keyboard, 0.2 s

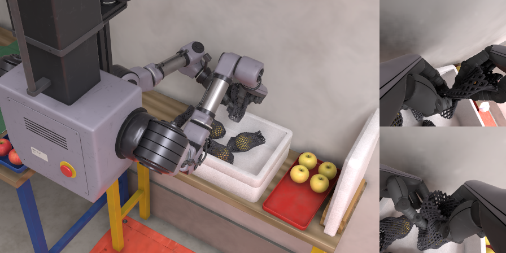R 212 1157 1344, -28 96 1, 64 18 74, 1, tips 15 40 123, 21 56 125, 5 55 124, -11 40 59, -27 37 55. L 191 1183 1363, 35 28 -89, -81 -38 -44, 5, tips 15 -36 124, 21 -56 125, 5 -56 125, -11 -40 65, -27 -38 59. Base. Camera 1376, 2 69 73, 100 -3 0

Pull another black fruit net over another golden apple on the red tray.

R> d1 s2 x1 thumb -1 -7 3 index 0 4 2 middle 0 3 1 ring 0 1 -2 little 0 1 -1 L> z39 thumb -1 24 2 index 3 -23 2 middle 0 -24 2 ring 0 0 1
